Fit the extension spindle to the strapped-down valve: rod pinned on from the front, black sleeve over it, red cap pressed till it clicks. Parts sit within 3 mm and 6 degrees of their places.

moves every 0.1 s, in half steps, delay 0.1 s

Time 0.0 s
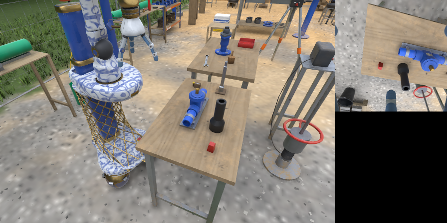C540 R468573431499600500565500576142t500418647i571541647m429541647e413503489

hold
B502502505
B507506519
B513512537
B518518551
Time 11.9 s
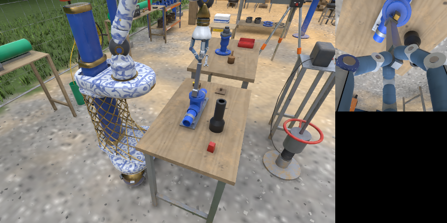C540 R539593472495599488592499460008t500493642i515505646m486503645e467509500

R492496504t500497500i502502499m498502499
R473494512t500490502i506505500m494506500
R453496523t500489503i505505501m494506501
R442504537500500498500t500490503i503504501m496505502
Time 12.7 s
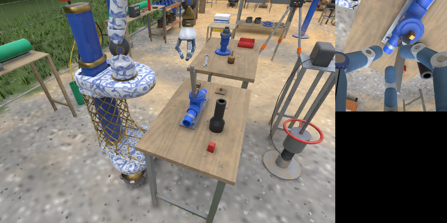C540 R523599486498599489592498461028t500478646i519510646m480511646e452504500

R495568576
R506570572504498498500
R516572573504498496500
R520572571504498496500e552518541
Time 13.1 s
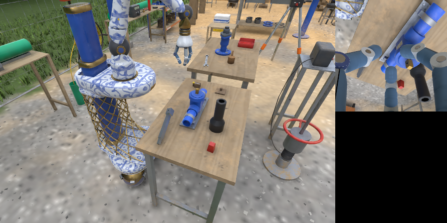C540 R524616505500600491593497463030t500477647i520511647m480511646e459506505

R524572570504498496500
R530572568504498496500
R532572566504498496500
R532574564504498494500
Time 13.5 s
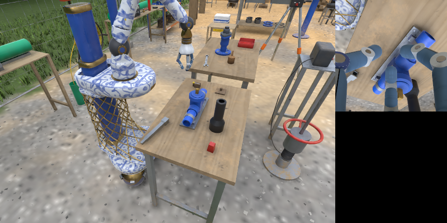C540 R529632520501600493593496464030t500477647i520511647m480511646e472513516

R534574564504498494500
R536572564504498496500
R536572564504498496500
R536572564504498494500
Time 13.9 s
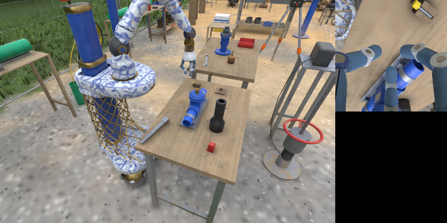C540 R536647533503600494593495465030t500477647i520511647m480511646e482521523

R534570560504498494500
R527556550504498496500
R520540537
R513520519502498498500
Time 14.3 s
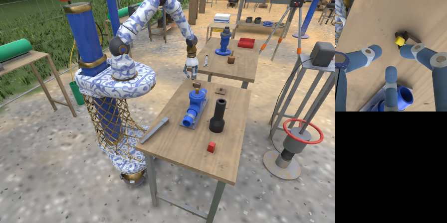C540 R542661545506600497594493466030t500477647i520511647m480511646e491533532

hold
hold
hold
hold
